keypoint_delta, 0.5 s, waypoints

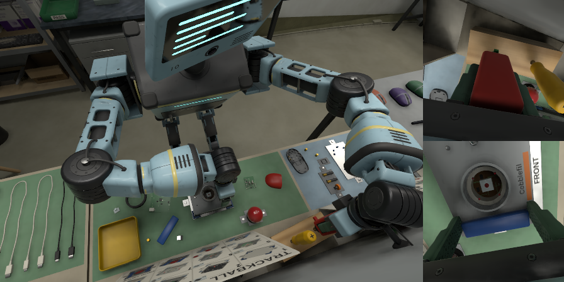R 46 681 221, 0 100 0, -28 0 96, 91. L 336 563 92, -1 100 0, -91 -1 -40, 42. Base. Camera 727, 2 85 52, 100 -3 0

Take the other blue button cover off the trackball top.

R488504497518498517525498494 L500499500512501505488501494 B500500500
